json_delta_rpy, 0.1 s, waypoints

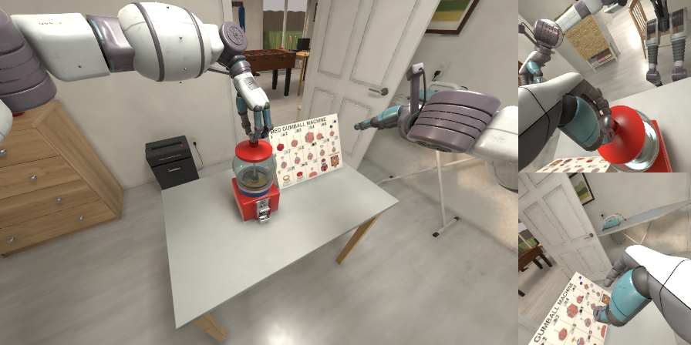R 721 -333 1142, 74 35 -57, 43 -90 0, 27, tips 21 25 153, 22 92 155, 9 54 93. L 737 19 1102, 1 -1 -100, 72 69 0, 24, tips 22 -35 152, 34 -80 154, 9 -79 154. Base. Head 0 41. Camera 227 0 1378, 75 0 -66, 0 -100 0

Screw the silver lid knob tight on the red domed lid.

{"right": {"position": {"x": -0.6, "y": 0.3, "z": -0.6}, "rotation": {"roll": 0.2, "pitch": 0.0, "yaw": 0.2}, "thumb": {"thumb_x": 0.1, "thumb_y": 0.4, "thumb_z": 0.0}, "index": {"index_x": 0.2, "index_y": 0.3, "index_z": -0.1}, "middle": {"middle_x": 0.0, "middle_y": 0.9, "middle_z": -0.7}}, "left": {"position": {"x": -0.3, "y": -1.1, "z": 0.5}, "rotation": {"roll": 1.0, "pitch": 0.2, "yaw": -25.5}, "grip": 0.08, "thumb": {"thumb_x": 1.0, "thumb_y": -28.0, "thumb_z": -9.0}, "index": {"index_x": -2.2, "index_y": 16.2, "index_z": -5.0}, "middle": {"middle_x": -0.9, "middle_y": 12.9, "middle_z": -5.0}}, "base": {"forward": 0.0, "left": -0.5, "turn_left": 0.0}, "head": {"pan": 0.9, "tilt": 0.1}}
